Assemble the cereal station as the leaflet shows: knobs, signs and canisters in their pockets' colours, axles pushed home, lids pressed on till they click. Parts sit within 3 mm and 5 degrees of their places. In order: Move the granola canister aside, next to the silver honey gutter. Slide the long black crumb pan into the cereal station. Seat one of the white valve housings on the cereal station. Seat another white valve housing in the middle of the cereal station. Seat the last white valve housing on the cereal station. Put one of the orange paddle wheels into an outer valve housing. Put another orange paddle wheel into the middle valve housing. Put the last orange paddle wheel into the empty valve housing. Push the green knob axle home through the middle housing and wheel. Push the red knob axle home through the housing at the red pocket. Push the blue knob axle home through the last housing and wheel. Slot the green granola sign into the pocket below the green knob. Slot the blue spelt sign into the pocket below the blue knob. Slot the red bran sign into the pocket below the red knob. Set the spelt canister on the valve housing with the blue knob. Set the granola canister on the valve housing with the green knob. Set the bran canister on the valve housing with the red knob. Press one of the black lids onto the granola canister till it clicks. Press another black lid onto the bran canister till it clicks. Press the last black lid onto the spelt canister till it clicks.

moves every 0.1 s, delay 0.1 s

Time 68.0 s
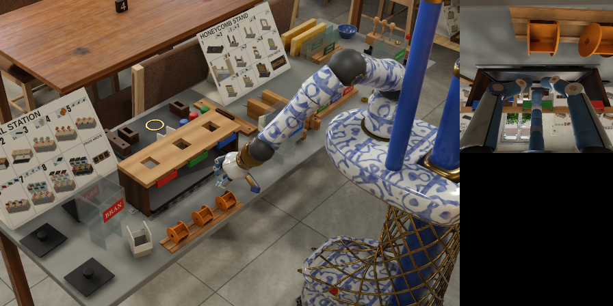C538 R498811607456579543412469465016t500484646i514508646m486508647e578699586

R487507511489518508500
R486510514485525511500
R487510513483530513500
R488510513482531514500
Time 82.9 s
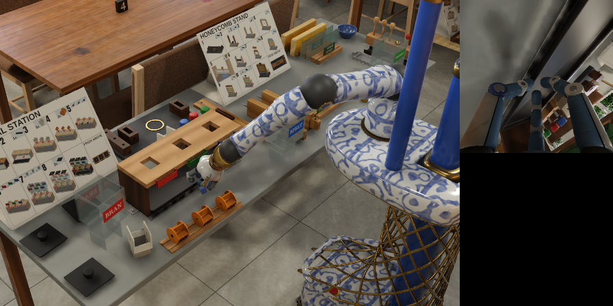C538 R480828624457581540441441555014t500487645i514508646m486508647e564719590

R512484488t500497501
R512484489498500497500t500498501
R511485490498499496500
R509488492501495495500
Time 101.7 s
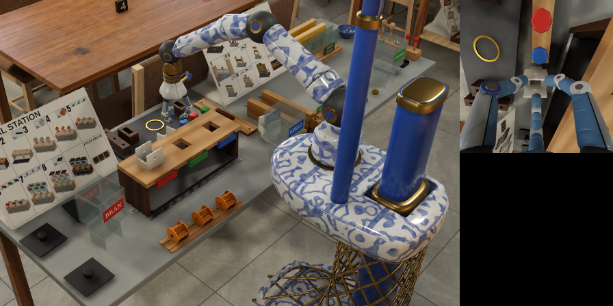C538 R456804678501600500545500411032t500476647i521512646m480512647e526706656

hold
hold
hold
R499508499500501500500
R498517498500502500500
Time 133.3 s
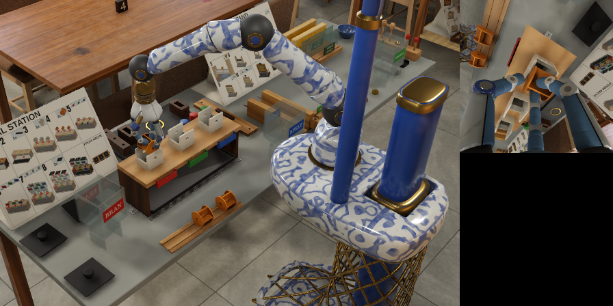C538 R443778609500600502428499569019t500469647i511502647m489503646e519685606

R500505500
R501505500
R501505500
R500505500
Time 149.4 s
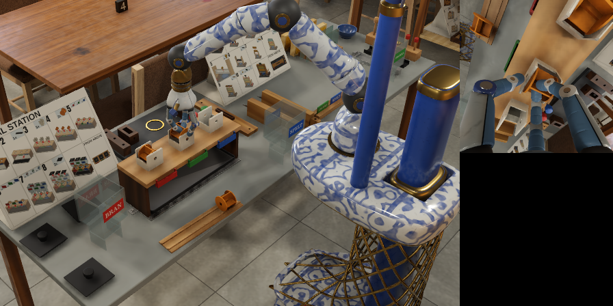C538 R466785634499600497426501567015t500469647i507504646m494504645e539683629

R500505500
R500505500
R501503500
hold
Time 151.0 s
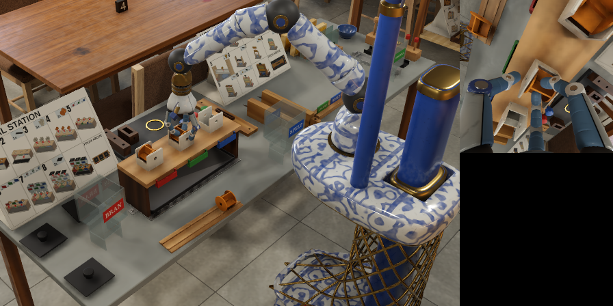C538 R467787634499600497426501567042t500460647i520512646m480512646e538684630

Rt500504500i504502500
Rt500504500i502501500
R500498500t500504500
R500490500t500505500
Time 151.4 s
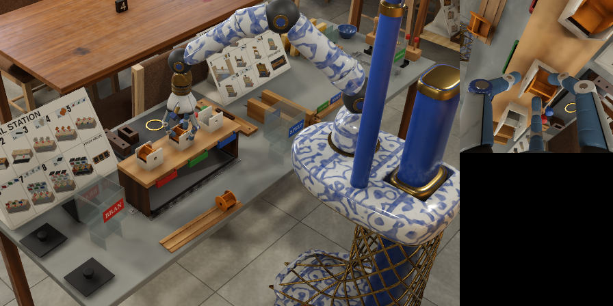C538 R467787634499600497426501567049t500464647i526515647m473516646e538684629

R501481499
R505479496500496500500
R510482490500491499500t500501500
R519491482500483499500
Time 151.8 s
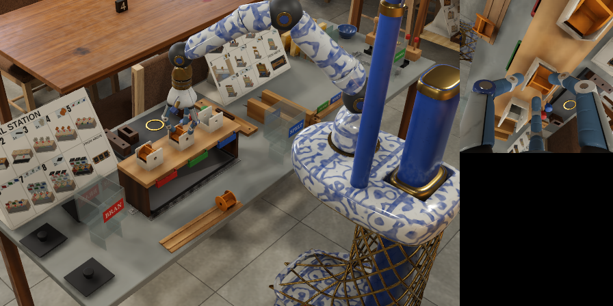C538 R468780633499600497423501564046t500469647i527515647m473516646e542680629

R526499475500475500500
R530508471500468500500
R530515472501464500500
R529521473501462500500
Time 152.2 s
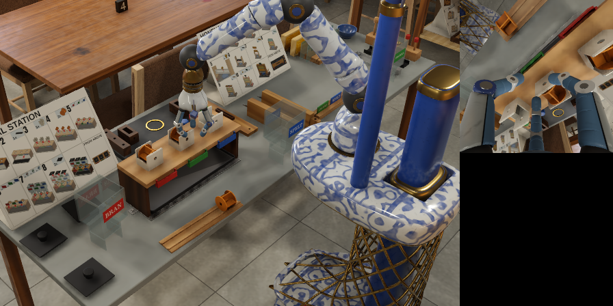C538 R479781622500600498405500530046t500469647i527515647m473516646e549674627

R528522475500462499500
R526523476500463499500
R525525476501463500500
R526528475501463500500
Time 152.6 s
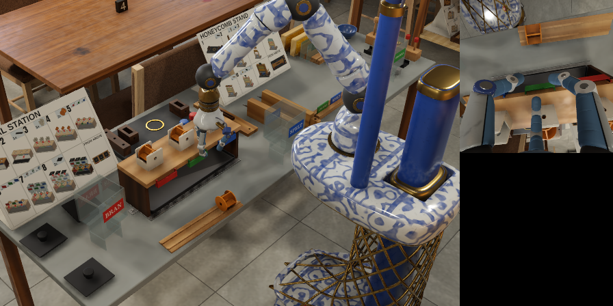C538 R491791612500600499403500475046t500469647i527515647m473516646e550673626

R526528476501466500500
R521528481500473500500
R516527486500480500500
R508523492500489500500
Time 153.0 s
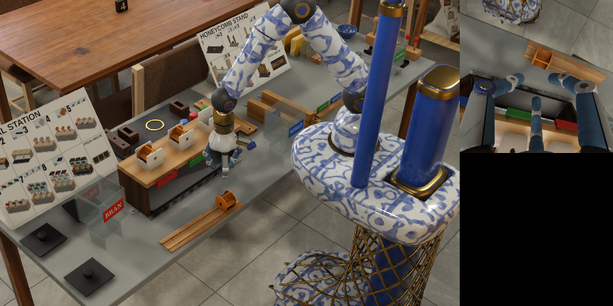C538 R501803603500600500425500434046t500469647i527515647m473516646e546676623

R503518497
R501510500
hold
R500500500
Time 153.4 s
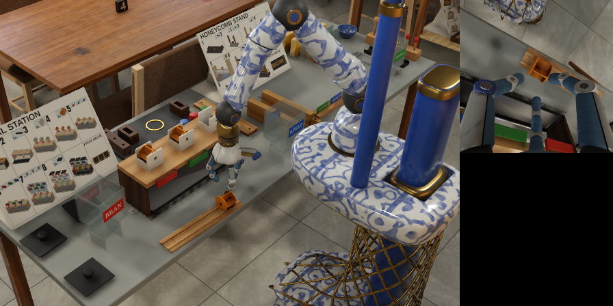C538 R503810602500600500429500430046t500469647i527515647m473516646e543678622

hold
hold
hold
R501509500500501500500
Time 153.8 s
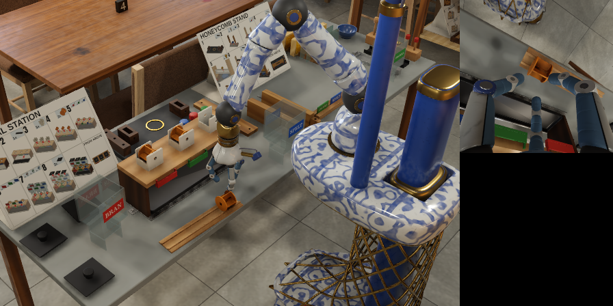C538 R503810602500600500429500430046t500469647i527515647m473516646e543678622

R502520500
R502526499500501500500
R501526500
R501523500
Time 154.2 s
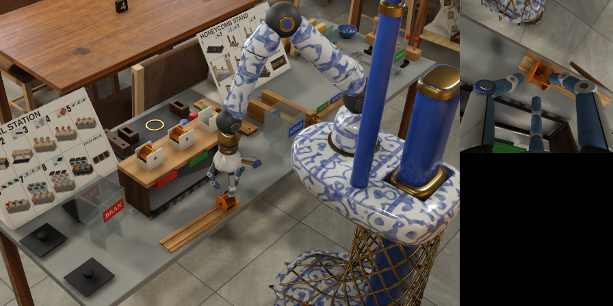C538 R503819602500600500428500431046t500469647i527515647m473516646e537684620

R500518500
R500510500
hold
hold
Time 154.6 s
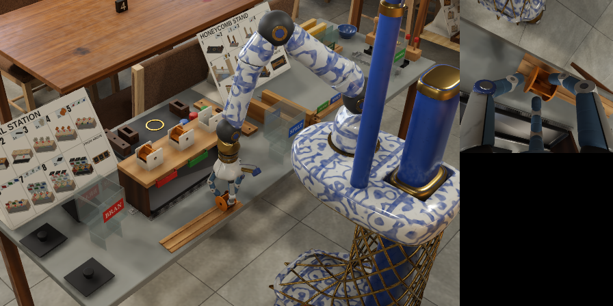C538 R503825602500600500428500431046t500469647i527515647m473516646e534688618

hold
Ri494496502m506496502
hold
Ri493496501m506496501
Ri491495499m509495499
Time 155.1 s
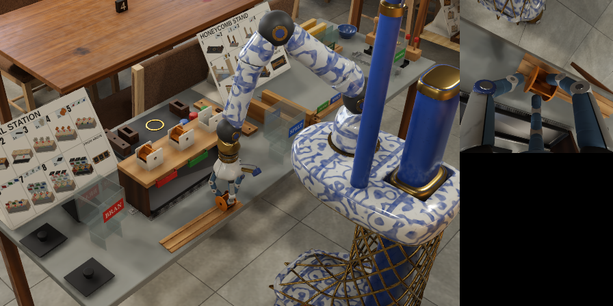C538 R503824602500600500428500431038t500469647i522512648m478513648e534688618

Ri490494498m510495498
Ri490494497m510495498
Ri490494497m510495497
Ri490494496m510494497
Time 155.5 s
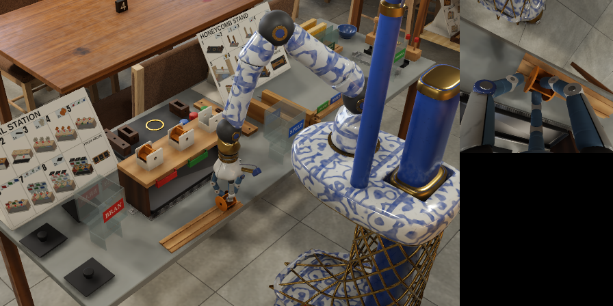C538 R503824602500600500428500431022t500469647i511506646m488507646e534688618

Ri491495497m509494497
Ri489495495m510495496
Rm511496495
hold
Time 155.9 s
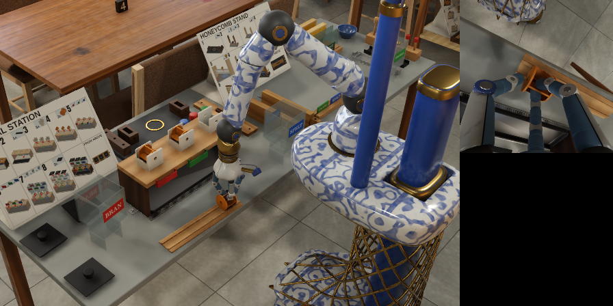C538 R503824602500600500428500431015t500469647i508502645m493502645e534688618

R500498500i491499496
R501489500
R500477501500502500500
R499462504500509500500
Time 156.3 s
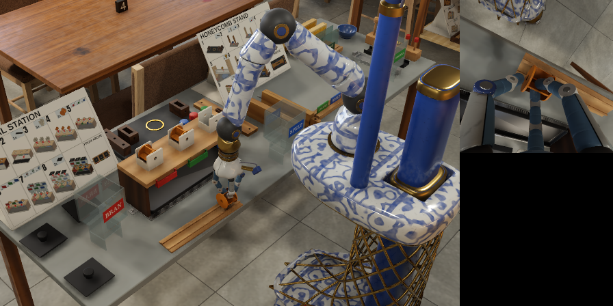C538 R503820602500600500427500432015t500469647i508501645m493501645e537684619

R497452509500516500500
R492446519500525500500
R488445528500532500500
R487446535499537499500
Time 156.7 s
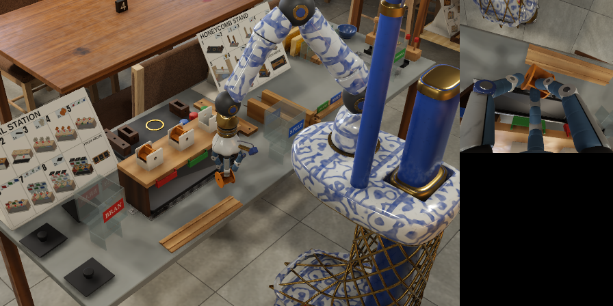C538 R500798609499600500408499460015t500469647i508502645m493501645e551672624

R487448539499539499500
R487452544500540500500
R488456548501541501500
R489462553501540501500
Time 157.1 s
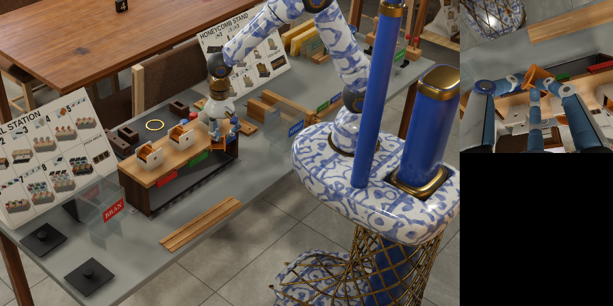C538 R494778627499600500401499516015t500469647i508502645m493501645e561666627

R490469556501537501500
R492479556500533501500
R495489550500526500500
R497496542500519500500
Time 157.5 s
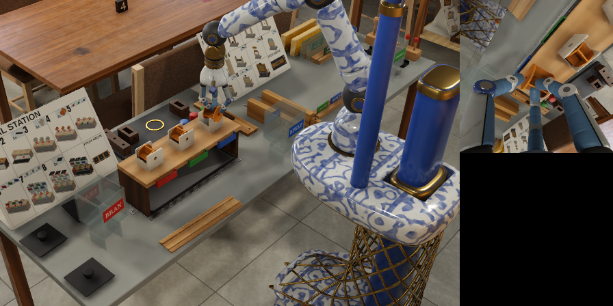C538 R490768649499600500420499560015t500469647i508502645m493501645e561667632

R498501533501512500500
R500507520501506500500
R500510510
R500508503
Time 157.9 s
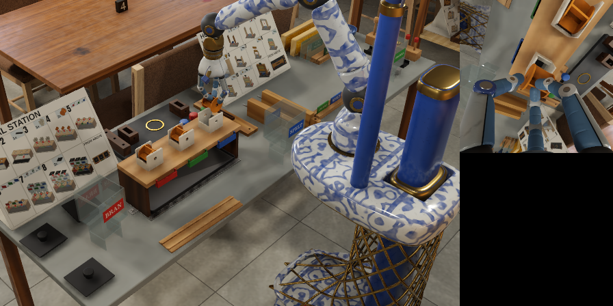C538 R490770659499600501428499569015t500469647i508502645m493501645e559669635

hold
hold
hold
R498497501500498503500
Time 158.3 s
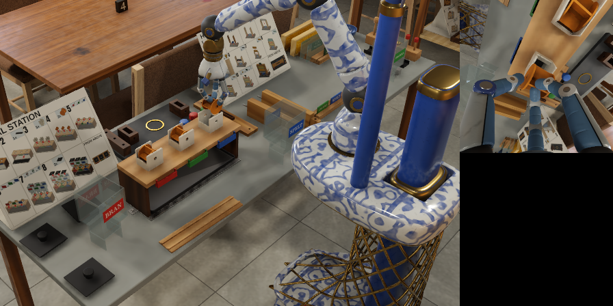C538 R490771659499600501427498569015t500469647i508502645m493501645e558669635

R497494502499496506500
hold
R500498501500499502500
hold
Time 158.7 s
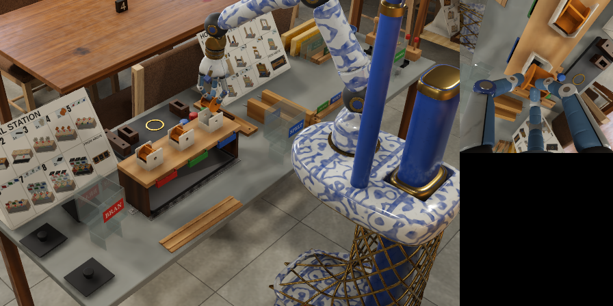C538 R489770660493600500425495566015t500469647i508502645m493501645e561668635

R500499500
hold
R500502500
R500505500
R500506500
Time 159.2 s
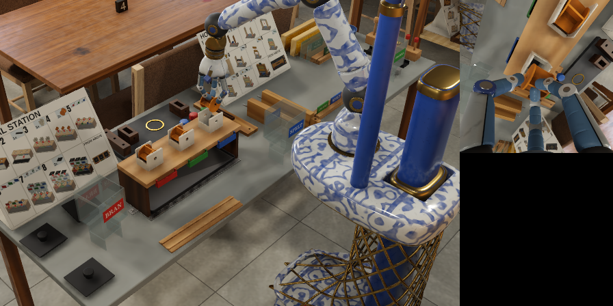C538 R489770660493600500425494566015t500469647i508502645m493501645e560668636

R500506500
R500505500
R500505500
R500505500
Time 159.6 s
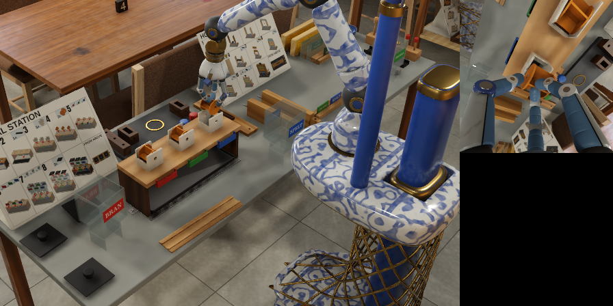C538 R489773660493600500425494566015t500469647i508502645m493501645e559669636

R500505500
R500505500
R500505500
R500505500
